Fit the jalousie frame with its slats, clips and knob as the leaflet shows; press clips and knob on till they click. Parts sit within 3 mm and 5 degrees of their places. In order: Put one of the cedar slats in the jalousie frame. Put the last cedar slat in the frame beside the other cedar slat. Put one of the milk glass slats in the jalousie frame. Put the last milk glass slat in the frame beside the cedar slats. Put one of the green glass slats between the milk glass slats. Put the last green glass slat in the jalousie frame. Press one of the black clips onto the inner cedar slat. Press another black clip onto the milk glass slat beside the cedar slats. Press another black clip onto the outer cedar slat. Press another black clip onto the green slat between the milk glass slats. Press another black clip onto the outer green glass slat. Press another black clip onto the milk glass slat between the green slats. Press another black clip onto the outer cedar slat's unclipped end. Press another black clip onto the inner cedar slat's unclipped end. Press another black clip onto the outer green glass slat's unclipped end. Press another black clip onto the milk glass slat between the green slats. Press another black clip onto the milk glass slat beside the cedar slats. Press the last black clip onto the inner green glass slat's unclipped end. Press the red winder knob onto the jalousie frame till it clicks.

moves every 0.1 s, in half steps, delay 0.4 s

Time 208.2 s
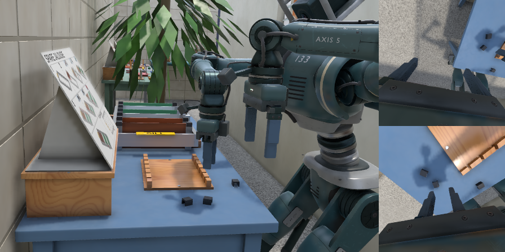C513 R517582482501600502528498596034e514521556 L538551429500600499484500599110e606499399

R499500501
hold
R500504500
R501514499
R501528499
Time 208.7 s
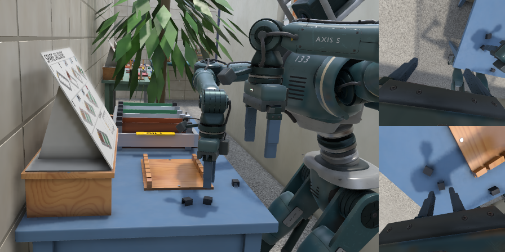C513 R517591478500600501524500597034e516526552 L538551429500600500484500599110e606499399

R500542497
R500552497
R501546499
R503532500499500501466
R500514500
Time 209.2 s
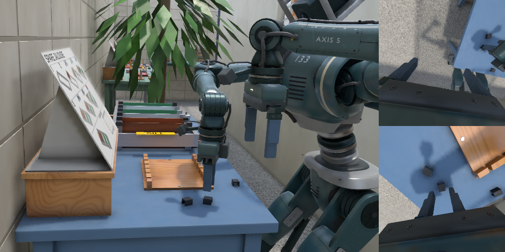C513 R517595478500600501524499597034e517529551 L538551429500600500484500599110e606499399

hold
R500500500
hold
hold
hold
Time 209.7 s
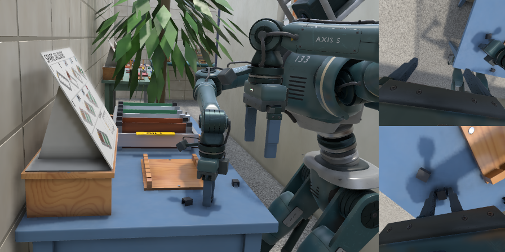C513 R517604478499600500524500597020e518533551 L538551429500600500484500599110e606499399

hold
R499488501
R499472504
R498450517
R495436538501498499500
R489442574501496499500
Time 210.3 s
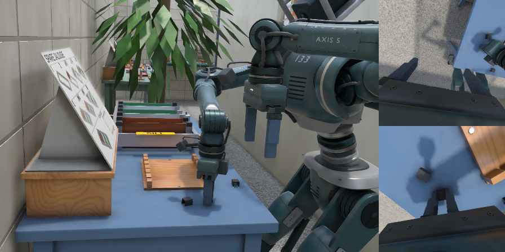C513 R517603478499600500524500597018e518532551 L538551429500600500484500599110e606499399

R485458608500494500500
R483468625500492500500
R483472631501492499500
R483476631503494497500
R483476631501494499500e504476629
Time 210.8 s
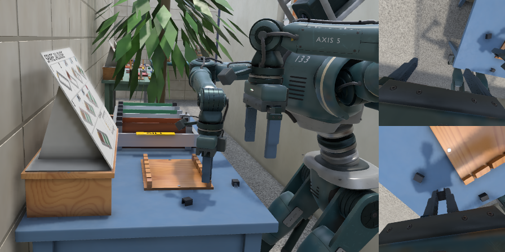C513 R516590489499600500522500598018e513526560 L538551429500600500484500599110e606499399

R485476632501492499500e517474629 Le500490500
R483476631503492500500
R482478632503492500500
R482476632501492499500
R483476631501492499500
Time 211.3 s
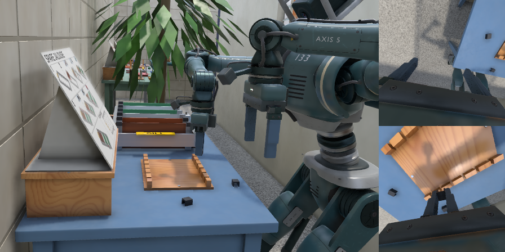C513 R511582527499600499514501599018e510518602 L538551429500600500484500599110e606498398

R483476631500492500500
R483476631500494500500
R482476630501494499500
R482476630503492500500
R482476630501492501500
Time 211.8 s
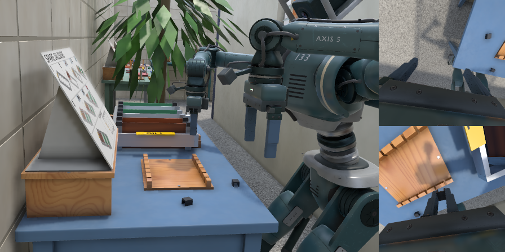C513 R506575562499600500507500600018e525515635 L538551429500600500484500599110e606498398

R482474630500494500500
R482474630501494499500
R483476628503492500500
R482476630501492501500
R480474628501492501500
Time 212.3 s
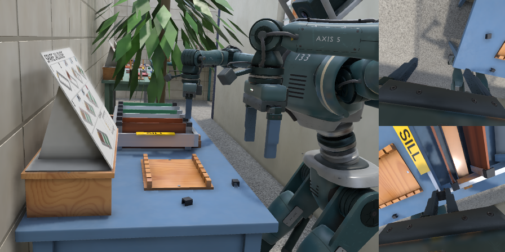C513 R502568597499600499501501600018e550517655 L538551429500600500484500599110e606498398

R482474630500492500500
R482476630500494500500
R480476631501494501500
R482476630503492500500
R482476630503492500500
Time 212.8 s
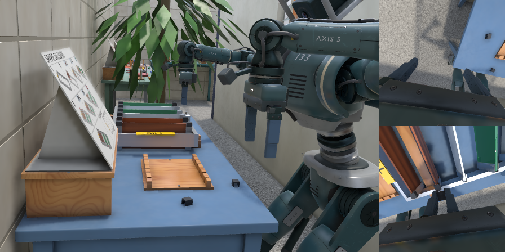C513 R497562632500600499494501600018e566518661 L538551429500600500484500599110e606498398

R479478630501492501500
R480488625501492501500
R484520610503494500500
R484554588504496501500
R488576554
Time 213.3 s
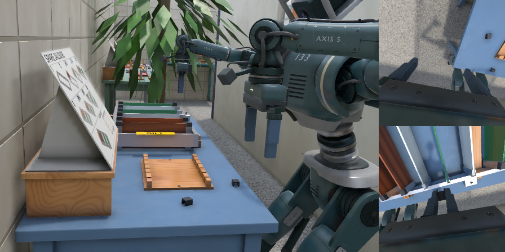C513 R493556663500600499488501599018e567518662 L538551429500600500484500599110e606498398

R493582523
R497566506
R499542501
R499518499
hold
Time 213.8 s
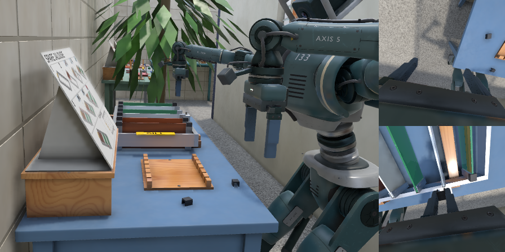C513 R490569686499600500484500599018e560519660 L538551429500600500484500599110e606498398

hold
hold
R500508500
R500516500499498499500
R500520500
R500520500
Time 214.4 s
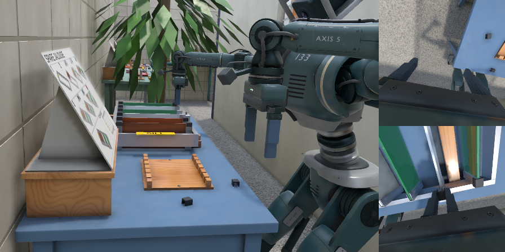C513 R490574687499600500484499599018e561520660 L538551429500600500484500599110e606498398

R501522501
R501526499
R499524499
R501524499
R501524499
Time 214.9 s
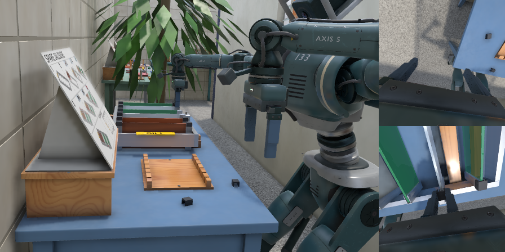C513 R490578687499600500483500599018e560520660 L538551429500600500484500599110e606498399

hold
hold
R501514499
R500502500
R500498500500500500500
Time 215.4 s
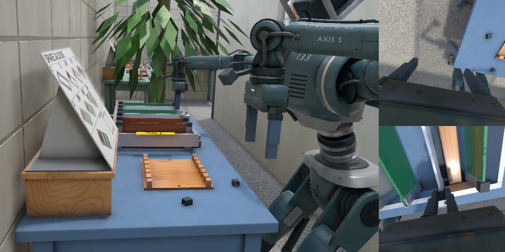C513 R490580687499600500484499599018e560521659 L538551429500600500484500599110e606498398

R500496500
hold
hold
R500498500500500500510
R500500500500500500516
hold
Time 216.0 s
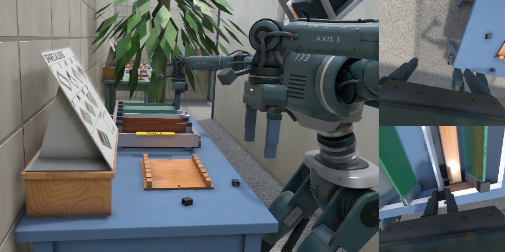C513 R490580687499600500483500599018e560521660 L538551429500600500484500599110e606498398

hold
hold
R500498500
R500484500
R500466497
